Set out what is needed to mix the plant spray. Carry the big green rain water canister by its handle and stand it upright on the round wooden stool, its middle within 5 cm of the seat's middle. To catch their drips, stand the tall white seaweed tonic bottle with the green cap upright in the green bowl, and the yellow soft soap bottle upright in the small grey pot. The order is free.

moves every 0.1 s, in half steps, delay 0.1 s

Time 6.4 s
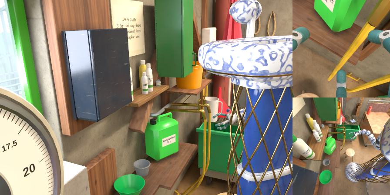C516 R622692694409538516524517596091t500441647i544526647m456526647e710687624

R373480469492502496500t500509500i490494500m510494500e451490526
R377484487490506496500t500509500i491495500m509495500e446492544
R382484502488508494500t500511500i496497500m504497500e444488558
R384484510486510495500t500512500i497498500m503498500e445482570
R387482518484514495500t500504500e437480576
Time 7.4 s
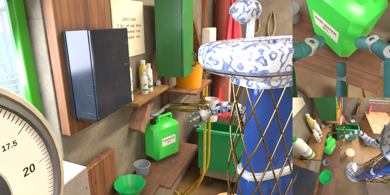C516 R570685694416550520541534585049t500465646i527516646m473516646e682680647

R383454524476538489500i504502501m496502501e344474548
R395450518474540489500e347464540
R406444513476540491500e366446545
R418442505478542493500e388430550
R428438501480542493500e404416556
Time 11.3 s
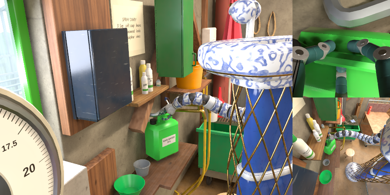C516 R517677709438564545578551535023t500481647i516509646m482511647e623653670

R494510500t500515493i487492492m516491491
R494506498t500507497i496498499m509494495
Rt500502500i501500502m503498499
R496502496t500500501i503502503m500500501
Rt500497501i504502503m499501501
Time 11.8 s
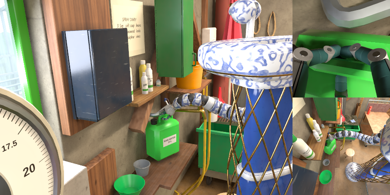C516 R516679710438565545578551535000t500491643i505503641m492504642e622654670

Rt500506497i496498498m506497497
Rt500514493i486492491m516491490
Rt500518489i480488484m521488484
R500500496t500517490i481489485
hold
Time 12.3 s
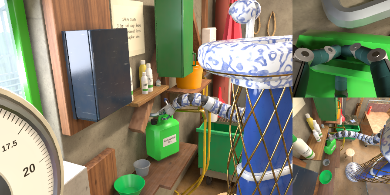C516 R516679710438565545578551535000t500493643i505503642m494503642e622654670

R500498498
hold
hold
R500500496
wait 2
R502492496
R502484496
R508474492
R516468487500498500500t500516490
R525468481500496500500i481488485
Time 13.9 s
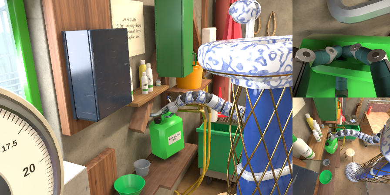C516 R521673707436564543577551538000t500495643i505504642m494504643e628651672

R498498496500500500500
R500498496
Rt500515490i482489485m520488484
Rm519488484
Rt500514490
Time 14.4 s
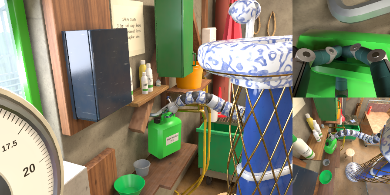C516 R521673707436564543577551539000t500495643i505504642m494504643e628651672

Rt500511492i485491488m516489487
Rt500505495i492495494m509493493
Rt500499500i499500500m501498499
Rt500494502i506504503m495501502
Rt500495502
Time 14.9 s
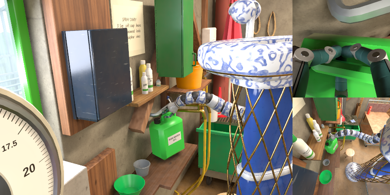C516 R521673707436564543577551538000t500493643i505504642m492505643e628651672

Rm500498500
Rt500507497i492495495m515490492
Rt500517491i481488487m527484483
Rt500519489i478486483m530482478
Rt500513492i484490488m522487484
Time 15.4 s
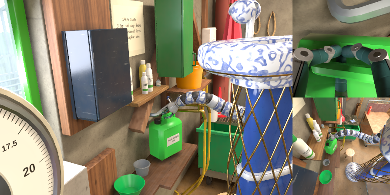C516 R521673707436564543577551539000t500494642i504505641m490505644e628651672

Rt500506496i492494494m513492491
Rt500499500i499498500m505496497
Rt500493503i507503504m497501502
Rm498500501
Rt500498500i503501501m502498498
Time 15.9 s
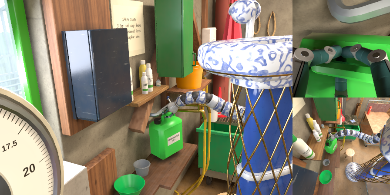C516 R521673707436564543577551539002t500492643i505506643m489506645e628651672

Rt500510495i490493493m518489489
Rt500518489i479487483m528483479
Rt500517490i480487484m528483479
Rt500509494i488491491m517489488
Rt500503499i495496498m509494495
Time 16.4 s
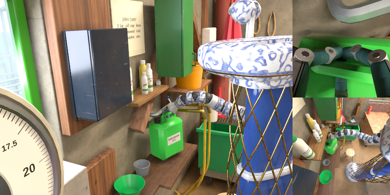C516 R521673707436564543577551539000t500495641i503505641m492504643e628651672

Rt500496502i503501502m501499500
Rt500493503i507503503m498500501
hold
Rt500500501i501499500m505496497
Rt500511494i488492492m519488488
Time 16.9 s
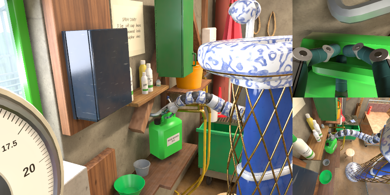C516 R521673707436564543577551539010t500489644i509507644m486509647e628651672

Rt500519488i478486483m529483479
Rt500517490i480488485m527483480
Rt500509495i488492492m516490489
Rt500502499i496496498m508495495
Rt500496502i504501503m500499500
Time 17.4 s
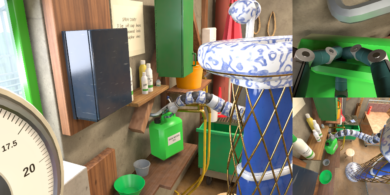C516 R521673707436564543577551539000t500495642i504505641m492504643e628651672

Rt500494502i506503503m498500501
Rt500495502i506503503
Rt500505498i495496497m511493494
Rt500515492i483489488m524486484
Rt500519488i478486482m529482478
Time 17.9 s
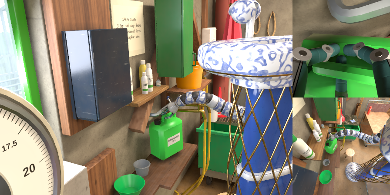C516 R521673707436564543577551539009t500490644i508507644m486509647e628651672

Rt500513492i485490488m522486484
Rt500506497i492494495m512492492
Rt500499500i500499500m504497497
Rt500493502i507503503m497500501
Rt500494502i506503503m498500501
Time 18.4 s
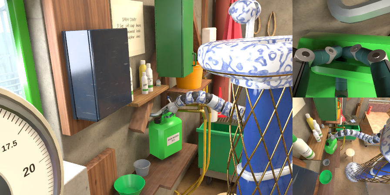C516 R521673707436564543577551539000t500494643i504505642m491505644e628651672

Rt500499501i502500501m504497499
Rt500510495i488493493m518489489
Rt500519489i478487483m528483479
Ri480488484m527483479
Rt500509494i489492491m516490488
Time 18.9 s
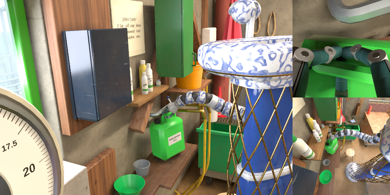C516 R521673707436564543577551539000t500495642i503505641m492505644e628651672

Rt500502499i496496498m509494495
Rt500495502i504501502m500499500
Rt500493503i507503504m498500501
hold
Rt500505498i495496497m511493494
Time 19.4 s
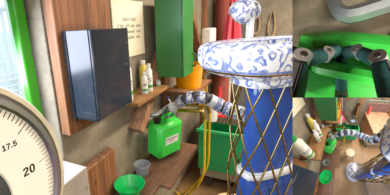C516 R521673707436564543577551539005t500491644i506506643m488507646e628651672

Rt500515491i483489487m523486484
Rt500519488i478486482m529483478
Rt500513492i485490488m521487484
Rt500505497i493494495m512492492
Rt500499501i500499501m504497498
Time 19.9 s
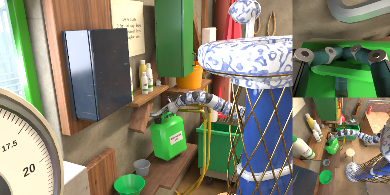C516 R521673707436564543577551539000t500495641i503505641m492505643e628651672

Rt500493503i507503504m497500501
Rm498500501
Rt500499500i502500500m504497498
Rt500510495i488493492m518489489
Rt500519489i478487483m528483480
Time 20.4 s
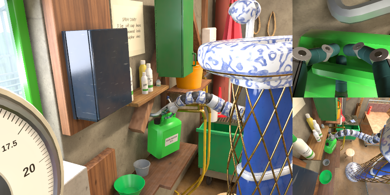C516 R521673707436564543577551539010t500489644i509507644m486508646e628651672

Ri481488485m527484480
Rt500509494i488492491m517489488
Rt500503498i496496497m509494494
Rt500496502i503501502m501498499
Rt500493503i507503504m497500501
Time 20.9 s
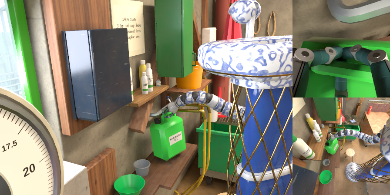C516 R521673707436564543577551539000t500495642i503505641m492505644e628651672

Rm499500501
Rt500503498i497497498m509494495
Rt500514492i484490488m522486485
Rt500520488i478486482m529483478
Rt500514492i484490487m522486483
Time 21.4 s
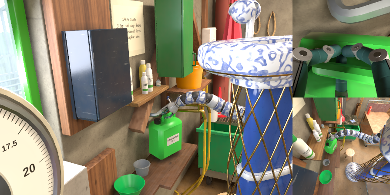C516 R521673707436564543577551539000t500493642i504505641m490506644e628652672

Rt500506497i492494495m513492492
Rt500499500i499498500m505496497
Rt500493503i507503504m498500501
Rm498500501
Rt500497502i503501502m502498499
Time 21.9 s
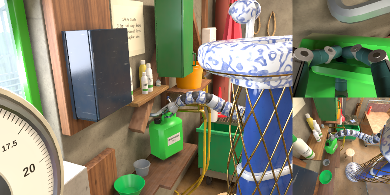C516 R521673707436564543577551539002t500492643i505506642m490506645e628651672

Rt500509495i490493493m517490490
Rt500518490i479487484m527484481
Rt500518489i480487483m527484479
Rt500510495i488492491m517489488
Rt500503498i495496497m509494494
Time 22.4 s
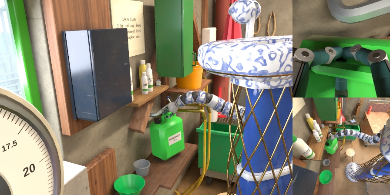C516 R521673707436564543577551539000t500495642i503505641m492505643e628651672

Rt500496502i503500502m501498499
Rt500493503i507503504m497500501
hold
Rt500503498i497497498m509494495
Rt500514492i484490488m523486485
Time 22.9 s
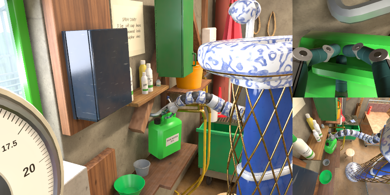C516 R521673707436564543577551539010t500489645i509507644m485509646e628651672

Rt500519488i477486482m529482479
Rt500514492i484489487m522486484
Rt500506497i491494494m513492492
Rt500499500i499498499m505496497
Rt500493503i507503504m497501501
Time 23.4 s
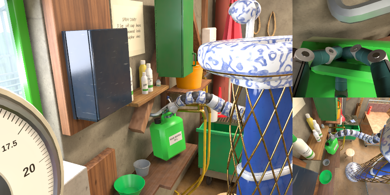C516 R521673707436564543577551539000t500495642i504505641m492504643e628651672

Rm498500501
Rt500498501i503501502m502498499
Rt500510495i489493493m517489490
Rt500518489i479487483m528483480
Rt500517490i480487484m528483480
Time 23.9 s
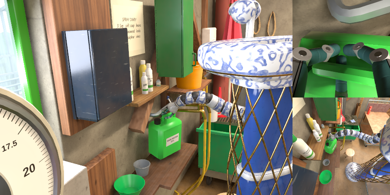C516 R521673707436564543577551539006t500492643i507506643m487508646e628652672

Rt500510495i488491491m517490488
Rt500503499i495496497m509494494
Rt500496502i503501502m501499500
Rt500494502i506503503m497500501
Rm499500500
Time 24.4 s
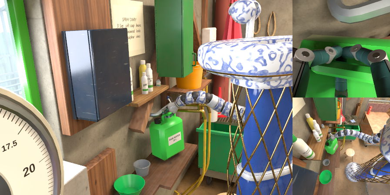C516 R521673707436564543577551539000t500494643i504506642m491505644e628651672

Rt500503498i496497497m510494494
Rt500514493i484490489m523486485
Rt500519489i478486483m529482479
Rt500513492i484489488m522486484
Rt500506496i492493494m513491491
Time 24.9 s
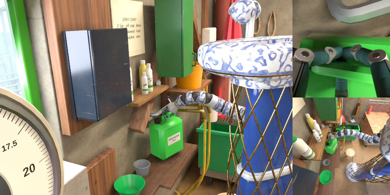C516 R521673707436564543577551539000t500495642i503505641m492505643e628651672

Rt500499500i499498500m505496497
Rt500493503i507503504m497500501
Rm498500501
hold
Rt500506497i494496496m513492493
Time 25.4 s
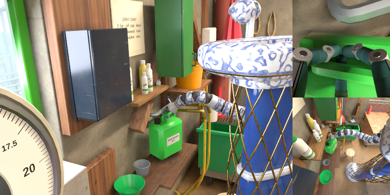C516 R521673707436564543577551539006t500491644i506506643m488507646e628651672

R504494494500498500500t500516491i482489487m525485484
R512490488500494500500t500519488i478486482m530482478
R521488481500488498500t500513492i484489487m522487483
R529484475500484498500t500506497i492494494m513492491
R537482469498480498500t500500501i499498500m505496497
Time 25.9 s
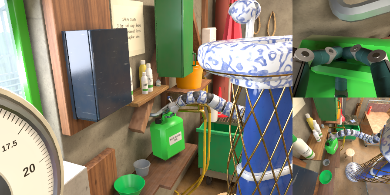C516 R522673705435564541575551541000t500495641i503505641m492504643e631651672

R545478462498476500500t500493503i507503504m497501501
R554476454500470500500
R564478448500464500500t500497501i503501501m502498499e581500513
R574480441498458500500t500509495i489493493m517489490e589504513
R582482435498454500500t500518490i479487484m528483481e590510509
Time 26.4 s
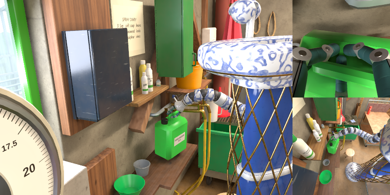C516 R531670699429564530568551552010t500489644i509507644m485509646e644650675

R586488433498452500500t500518490i480487484m528483480e590514505
R589496431498452500500t500510495i488492491m517489488e586520499
R591500431498452500500t500503498i495496497m509494494e582528491
R597506428498452498500t500496501i503500502m501498499e578536485
R606514432498452498500t500494503i507503504m498500501e573542479
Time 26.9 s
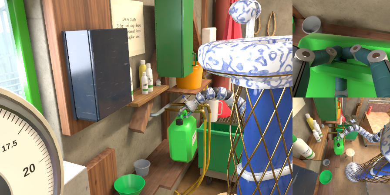C516 R551668683423563503545551573000t500495642i503505641m492505644e664653675

R610522434498456498500t500495502i506503503e573546471
R614530444498462498500t500504499i497497498m509494495e577548461
R616542456498470498500t500514492i484490488m522487485e578550451
R615554470498480498500t500519488i478486482m529483478e580550441
R609570482t500513491i484489487m523486483
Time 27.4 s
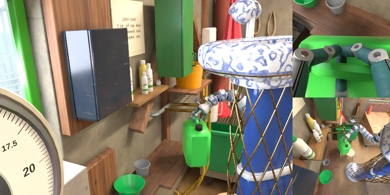C516 R575674670425564481522551583000t500494643i504505642m490506644e682663667

R602582490498498498500t500506496i492494494m513492491
R594594497500506498500t500499500i499498500m505498498
R588602501500512498500t500494503i507503504m497502502
R584604507500516498500e566538399
R581608517500520498500i505504503e557536406
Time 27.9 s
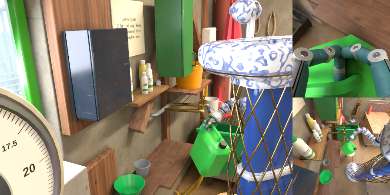C516 R596689669426563479520551584000t500493643i505505642m492502643e700673648

R573620525498522496500e547536410
R494502504500500500500t500503498m496515506e502500500
R478492505500498498500
Rt500505498
Ri503515507m497515507
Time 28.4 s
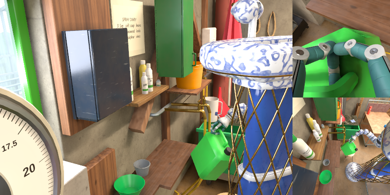C516 R609699669423562485526552581010t500483646i507493638m492491638e707676638

hold
Ri503512506
R492506502m498512506
R494504502
Ri503511506m498512506
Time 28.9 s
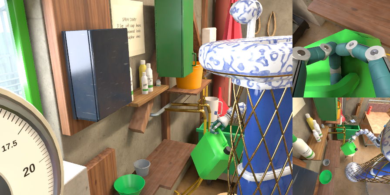C516 R607698669423561484525552582006t500485646i506496640m491493639e707676638

R496502502
R498502500t500503499
R498500500
Ri502510505
Ri502509505
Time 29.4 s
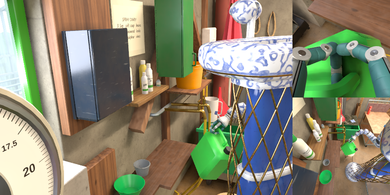C516 R608697669422561484524553582004t500486646i506497641m492495640e707676637

Rm498509505
Rt500503499
hold
hold
hold
hold
Ri502507504
hold
hold
hold
Rm499509505
hold
Rt500503498
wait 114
R494498500502500494500i503506503m497507504
R492492496502498494500t500502499i504507504m496507505
